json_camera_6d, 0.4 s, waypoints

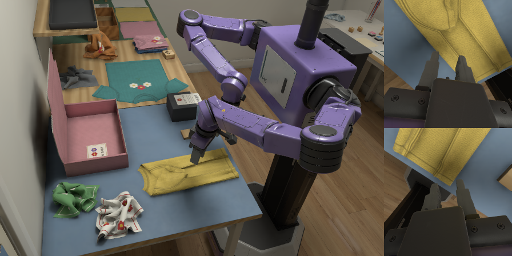R 117 24 1215, -13 83 55, -89 -34 31, 29. L 19 97 1087, -19 70 69, 48 -54 69, 31. Base. Camera 896, 7 -76 -64
{"right": {"position": [0.117, 0.024, 1.215], "rotation": [-0.442, 0.444, -0.779, -0.888, -0.342, 0.308], "gripper": 0.029}, "left": {"position": [0.019, 0.097, 1.087], "rotation": [-0.854, -0.464, 0.235, 0.483, -0.542, 0.688], "gripper": 0.031}, "base": [0.000, 0.000, 0.000]}

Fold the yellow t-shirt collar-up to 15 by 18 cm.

{"right": {"position": [0.115, 0.046, 1.235], "rotation": [0.022, 0.468, -0.884, -0.997, -0.055, -0.053], "gripper": 0.029}, "left": {"position": [0.097, 0.120, 1.129], "rotation": [-0.520, -0.722, 0.456, 0.832, -0.308, 0.462], "gripper": 0.031}, "base": [0.000, 0.000, 0.000]}
